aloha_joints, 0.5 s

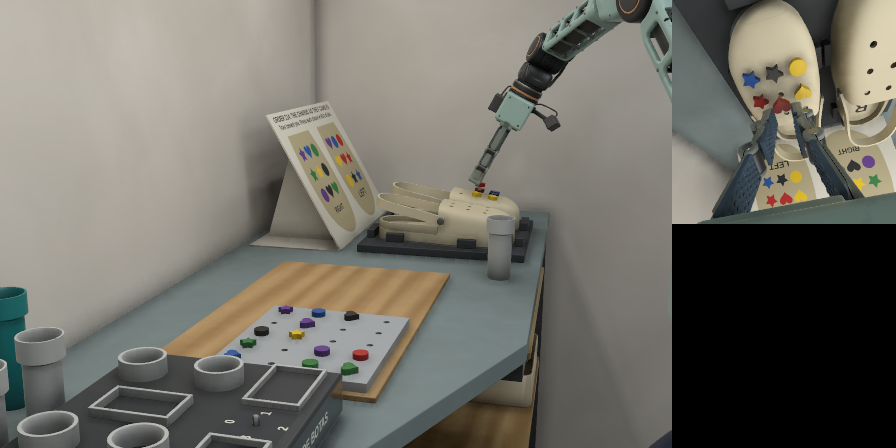R joints 61 37 1 75 28 57 -73, 447 -504 131, 46 0 -89, -1 100 0, 21. Torso joints 234. Base. Camera 258 1241 401, 27 -94 -21, -96 -28 0
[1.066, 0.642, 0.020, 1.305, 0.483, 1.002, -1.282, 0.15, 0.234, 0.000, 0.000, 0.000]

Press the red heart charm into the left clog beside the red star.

[1.064, 0.642, 0.021, 1.318, 0.485, 0.988, -1.286, 0.07, 0.234, 0.000, 0.000, 0.000]
